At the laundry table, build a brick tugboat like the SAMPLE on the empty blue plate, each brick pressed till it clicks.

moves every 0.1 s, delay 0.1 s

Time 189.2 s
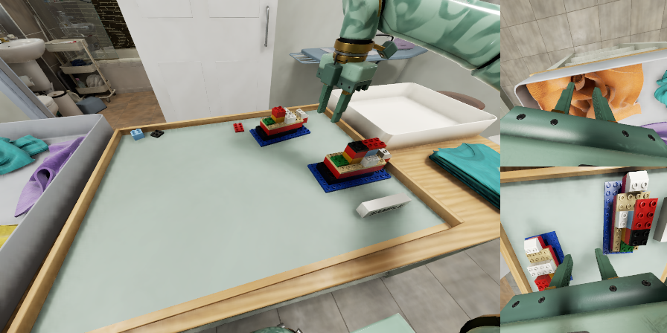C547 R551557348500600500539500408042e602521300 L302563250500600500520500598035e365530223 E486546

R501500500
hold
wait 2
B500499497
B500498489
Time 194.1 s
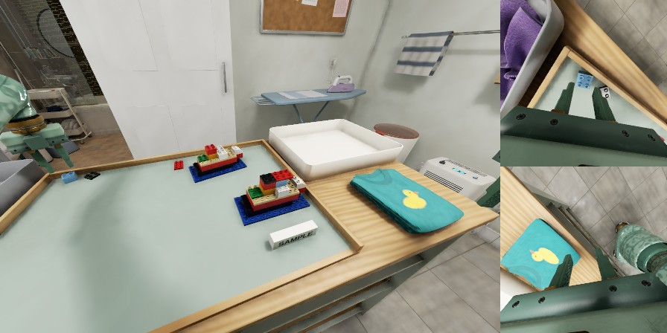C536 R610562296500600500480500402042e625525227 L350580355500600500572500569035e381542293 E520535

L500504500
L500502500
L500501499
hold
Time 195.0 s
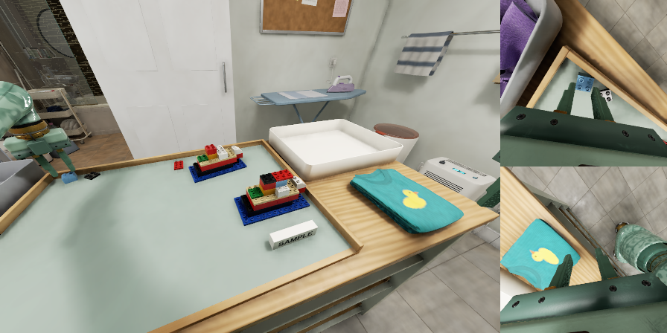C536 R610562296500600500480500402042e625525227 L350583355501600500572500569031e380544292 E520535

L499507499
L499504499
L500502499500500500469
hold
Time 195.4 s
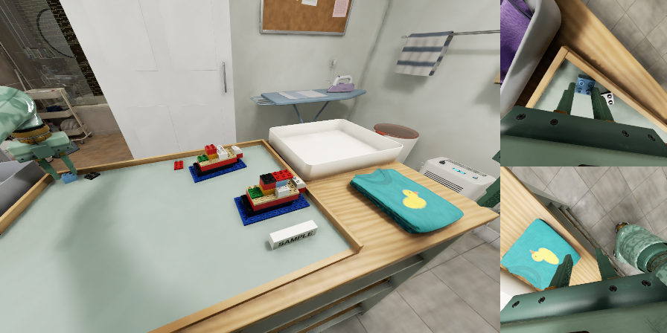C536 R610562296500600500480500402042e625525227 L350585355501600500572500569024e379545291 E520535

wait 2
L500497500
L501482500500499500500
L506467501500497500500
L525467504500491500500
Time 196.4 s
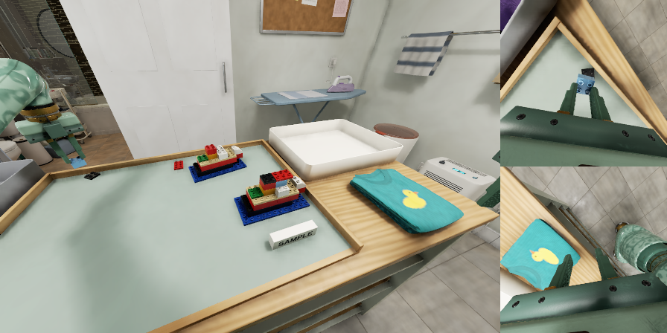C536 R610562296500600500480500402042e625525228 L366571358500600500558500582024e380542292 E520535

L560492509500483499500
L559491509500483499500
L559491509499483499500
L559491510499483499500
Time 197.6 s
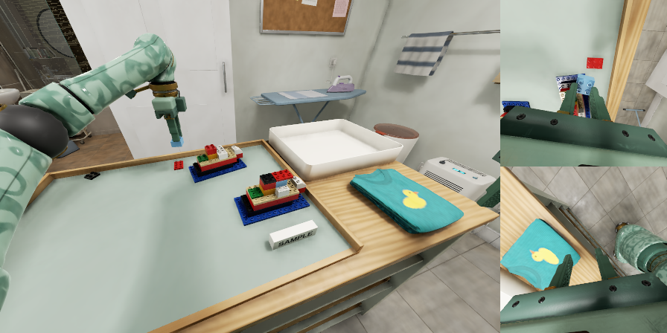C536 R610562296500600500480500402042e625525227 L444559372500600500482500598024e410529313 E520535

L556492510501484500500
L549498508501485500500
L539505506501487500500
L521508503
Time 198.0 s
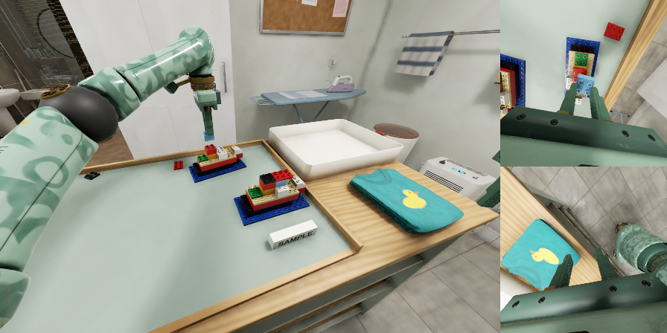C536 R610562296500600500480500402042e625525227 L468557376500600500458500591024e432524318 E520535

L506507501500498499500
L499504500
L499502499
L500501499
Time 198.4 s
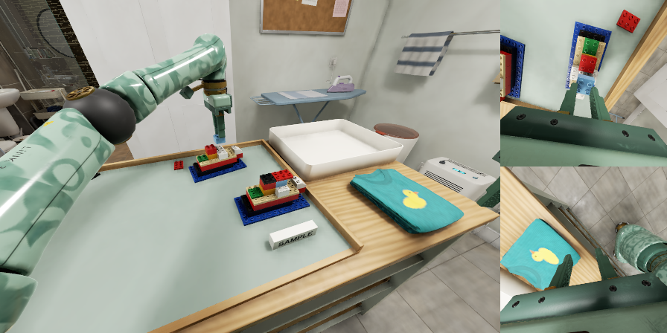C536 R610562296500600500480500402042e625525227 L474560377501600500452501588024e437525318 E520535

hold
hold
L499499499
L499500499
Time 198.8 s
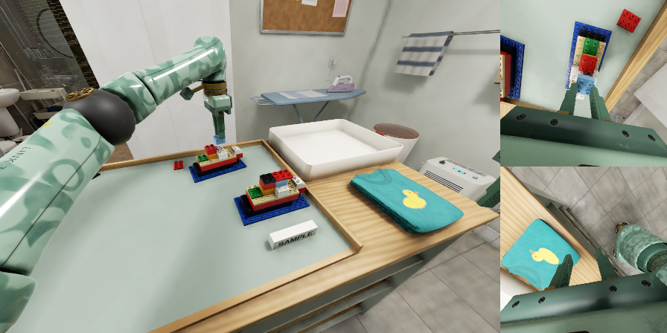C536 R610562296500600500480500402042e625525227 L474560377501600500453501588024e437525318 E520535

L500503499
L500506499500499501500
L500508499
L500508499
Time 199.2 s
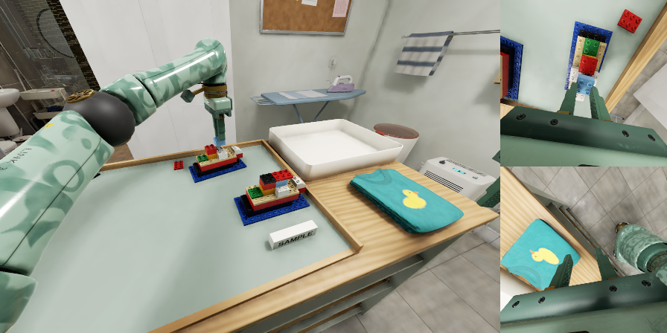C536 R610562296500600500480500402042e625525227 L474562377500600500452500588024e436526318 E520535

L499508499
L498507498
L499506498
L499504499
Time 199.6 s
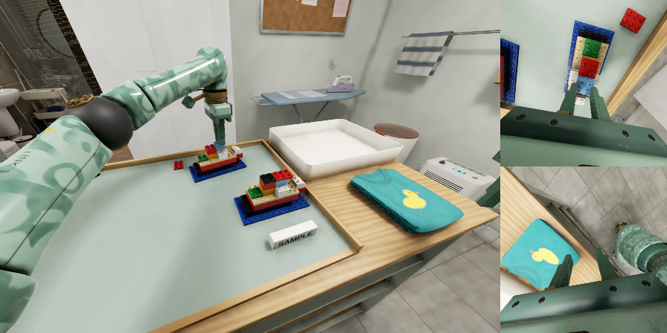C536 R610562296500600500480500402042e625525227 L473566377500600500452500588024e434528319 E520535

hold
hold
L499501499
hold
hold
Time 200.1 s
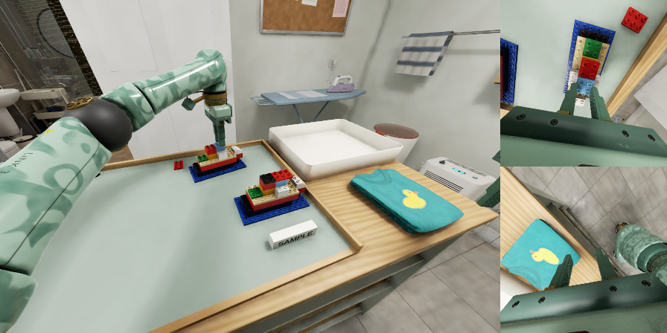C536 R610562296500600500480500402042e625525228 L473567377500600500452500588024e433529319 E520535

L499504499
L499506499500500500500
L499509499
L499510500498500500500
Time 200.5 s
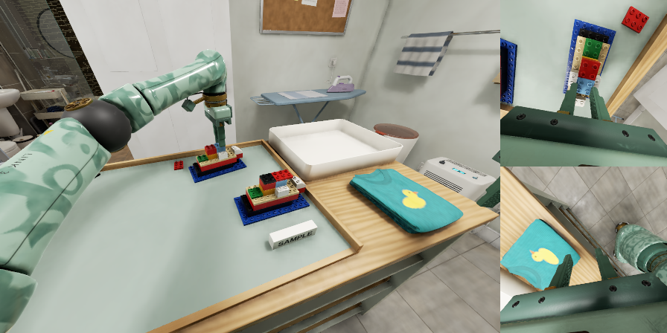C536 R610562296500600500480500402042e625525228 L473568377500600501451500587024e433529319 E520535

L499510500
hold
hold
L499504499500500501500
L499500499500500501512
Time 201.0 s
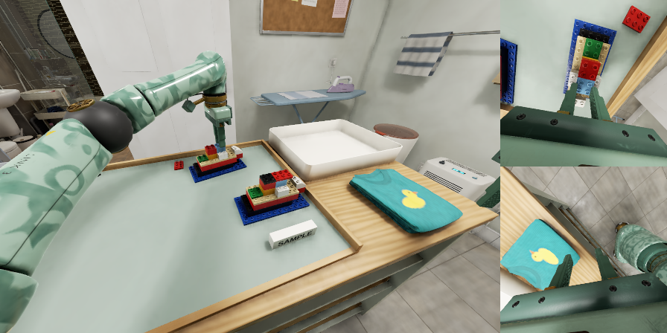C536 R610562296500600500480500402042e625525228 L473568377501600500452501588024e433530320 E520535

L499499499
hold
hold
L500496500500499500500
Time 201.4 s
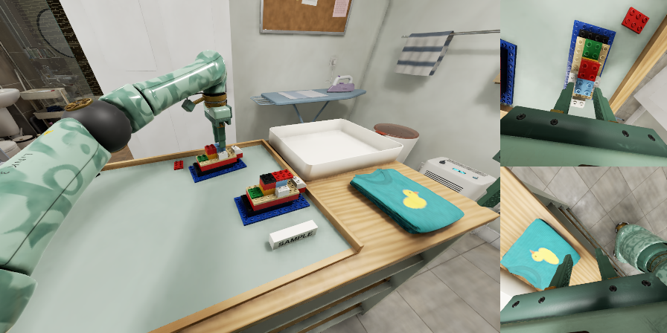C536 R610562296500600500480500402042e625525227 L473568376500600500452500587036e433529319 E520535

L500483500500492500500
L498468499500484500500
L488465498501476500500
L476472498501469500514
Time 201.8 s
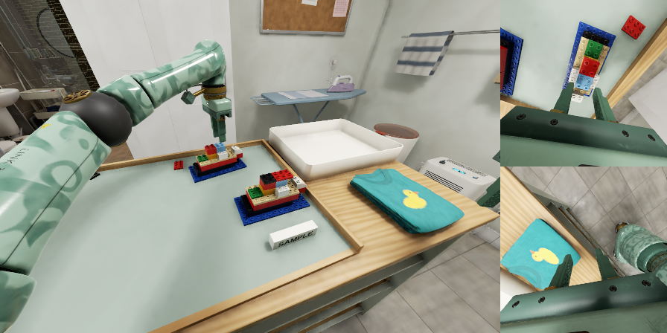C536 R610562296500600500480500402042e625525227 L473560376500600500441500581036e435525318 E520535

L463494499500466500500
L454516498499466500500
L450526498500466500500
L450526498500466500500
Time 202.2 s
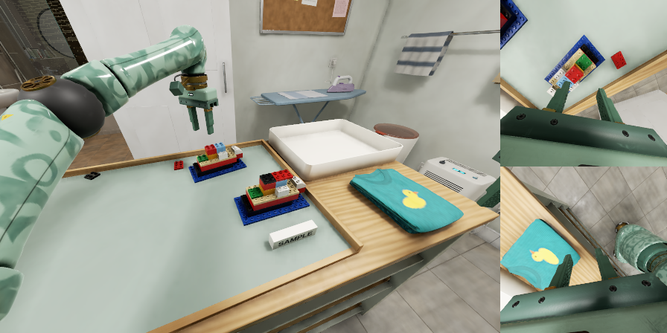C536 R610562296500600500480500402042e625525227 L458557376500600500410500543050e424522315 E520535

L452526497500466500500
L456529498500467500500
L468533499500470500500
L482534499500475500500e486509495
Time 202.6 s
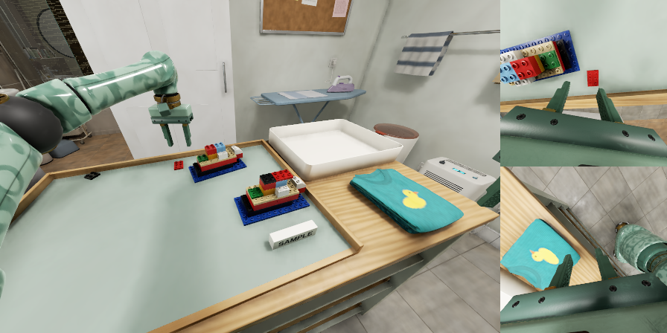C536 R610562296500600500480500402042e625525227 L437570375500600500400500492050e407527311 E520535

L493524499500486500500
L498511499
L500504499
L500502499
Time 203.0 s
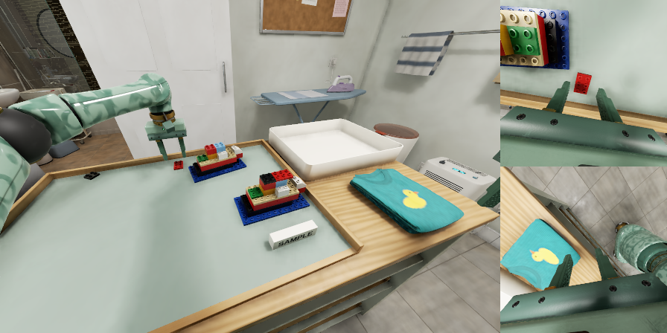C536 R610562296500600500480500402042e625525227 L432581375500600500405500468050e403530309 E520535

L500501500500500500500
hold
hold
L500499499
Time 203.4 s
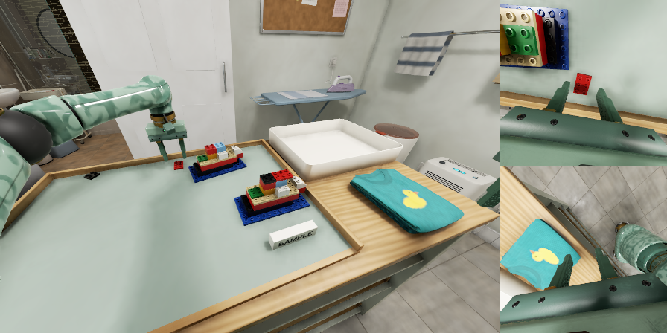C536 R610562296500600500480500402042e625525227 L432582375500600500405500468050e403530309 E520535

L500501499500500500495
L500511499
L501521499
L501519500
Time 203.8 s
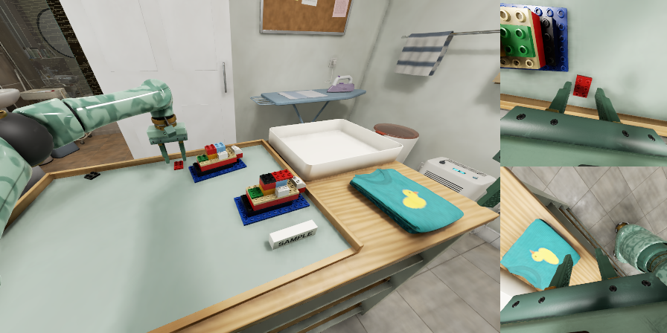C536 R610562296500600500480500402042e625525227 L432585375500600500405500468045e402531310 E520535

L500511500
L499505499
L500502499500500500460
L500500499500500500460
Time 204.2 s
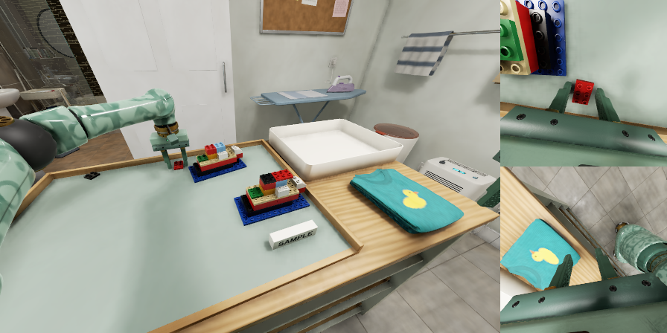C536 R610562296500600500480500402042e625525227 L432590375500600500405500468041e402534310 E520535

L500500499500500500469
hold
L500497500500501500500
L500482500500505500500
L501465499500512500500
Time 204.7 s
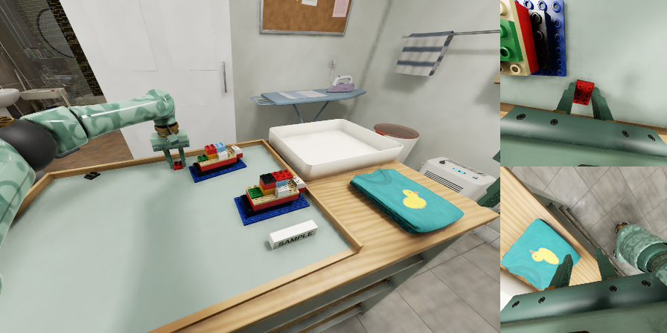C536 R610562296500600500480500402042e625525227 L432590375500600500405499469031e402534310 E520535

L508454499500523500500
L519451500500531500500
L533458500500534501500
L545467501500535501500
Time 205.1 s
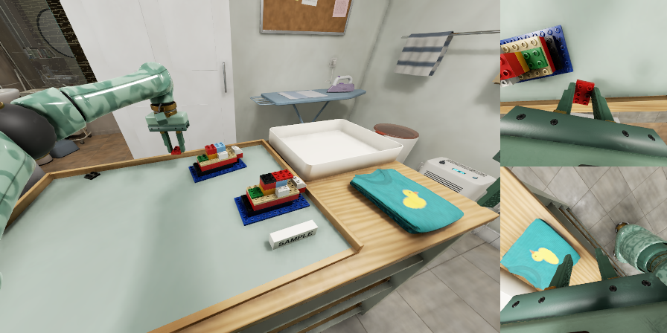C536 R610562296500600500480500402042e625525227 L437572375500600500400500501031e406528311 E520535

L550471501500536500500
L551472501500535500500
L551474500500535500500
L549482500500534500500
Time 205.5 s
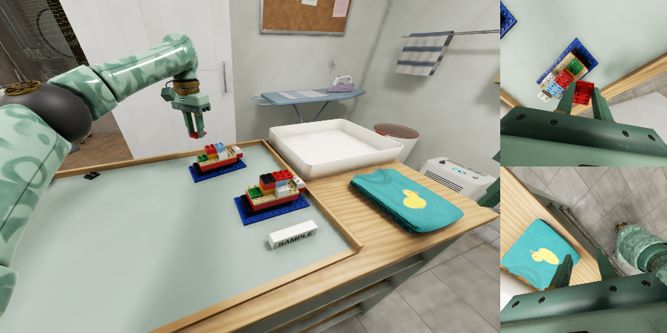C536 R610562296500600500480500402042e625525227 L458558376500600500415500553031e423522315 E520535

L532506500500531500500
L514528500500526499500
L502526501500515499500
L499513500
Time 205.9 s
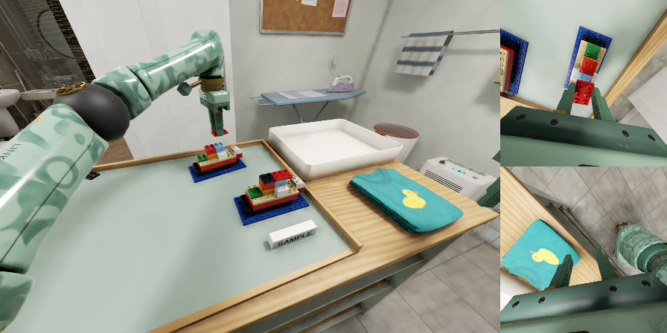C536 R610562296500600500480500402042e625525227 L472559376500600500449500586031e434524318 E520535

L500504498501501500500
L500502499
hold
hold
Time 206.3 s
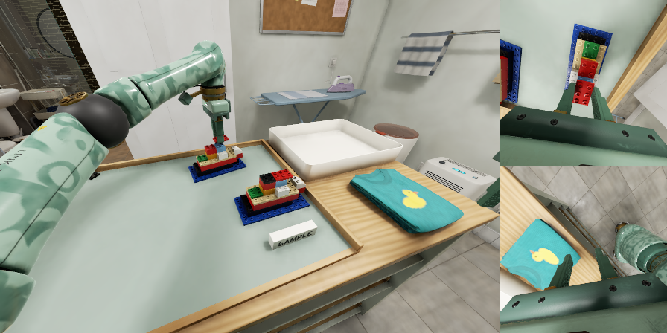C536 R610562296500600500480500402042e625525227 L472563376500600500453500588031e433527319 E520535

hold
L500503499500499500500
L500508499
L500508500
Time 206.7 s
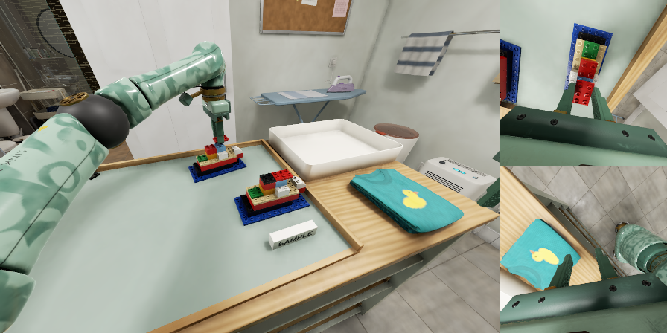C536 R610562296500600500480500402042e625525227 L472564376500600500452500588031e433527319 E520535

L500504500500500499500
L499501499
L499500499
hold
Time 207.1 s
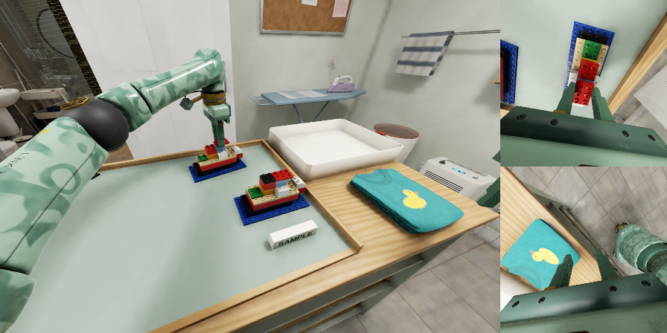C536 R610562296500600500480500402042e625525227 L472566376501600500452500588031e432529319 E520535

L500500499
hold
hold
L500503499
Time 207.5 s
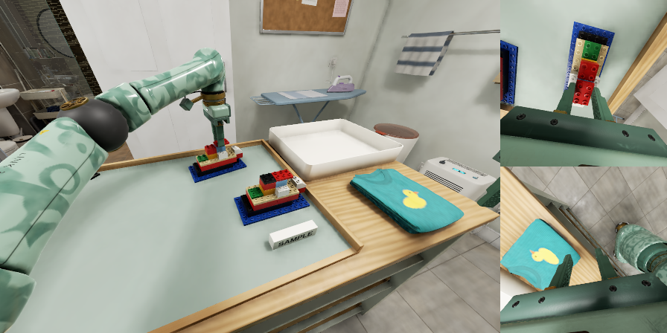C536 R610562296500600500480500402042e625525227 L472567376501600500452500588031e432529319 E520535

L500506499
L500509499499500500500
L500511499
hold
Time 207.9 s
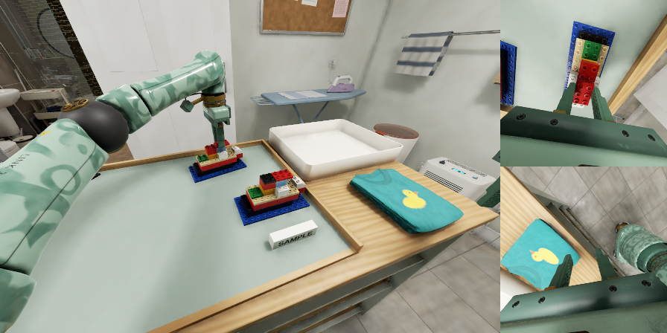C536 R610562296500600500480500402042e625525228 L472568376501600501452500588031e431530319 E520535

hold
L500504499
L500500499499500500512
L500499498
hold
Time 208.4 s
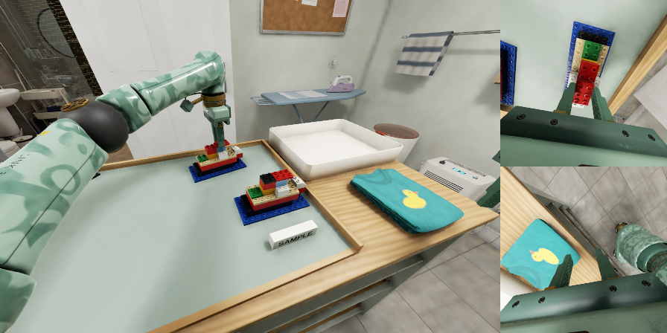C536 R610562296500600500480500402042e625525227 L472567376501600500452500588032e431530319 E520535

L499498499
L498496500
L493484499500498500500
L483475497500495500500
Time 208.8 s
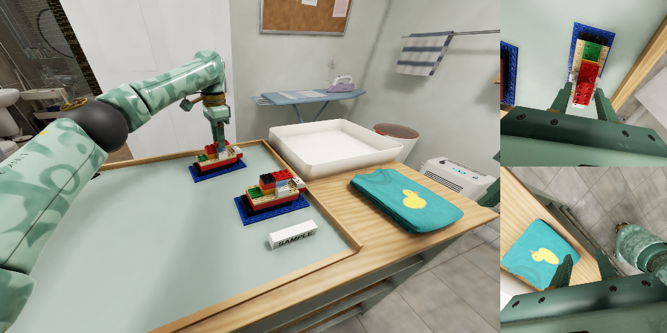C536 R610562296500600500480500402042e625525227 L472567376501600500452501588043e431529319 E520535

L463485493500491500500
L446502491500489500500
L438511491500488500500
L438512491500488500491
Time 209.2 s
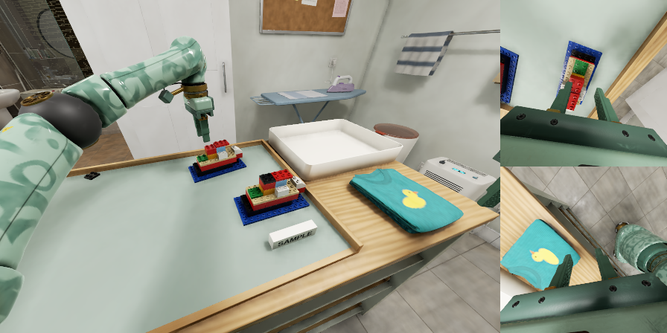C536 R610562296500600500480500402042e625525227 L457562374501600500442500581043e419527316 E520535

L439511490499488500500
L439511490499488501500
L438511491500487501500
L438511491500487500500
